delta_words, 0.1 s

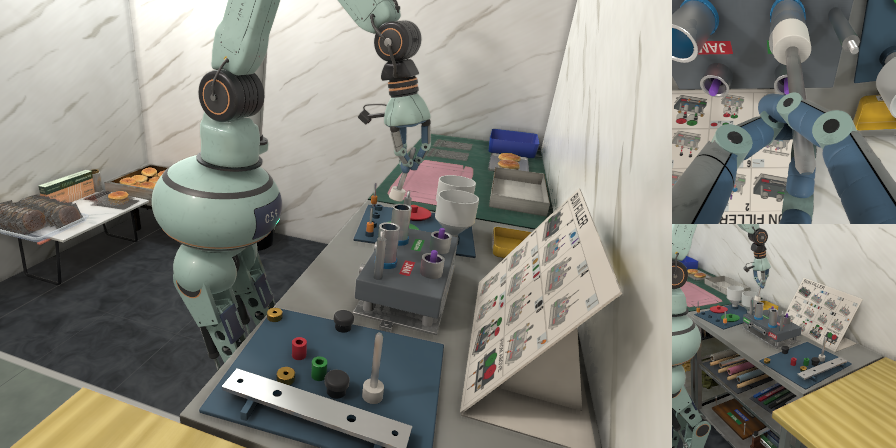R 177 278 936, 22 97 -8, 76 -12 64, 10, tips 0 6 142, 6 -15 143, 11 12 143. Base. Camera 543, 2 41 91, 100 -5 0

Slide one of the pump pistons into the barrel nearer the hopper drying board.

R left 1 down 1 near 1 tipright 6 open 37t500518487i465497473m519470474 B500500500
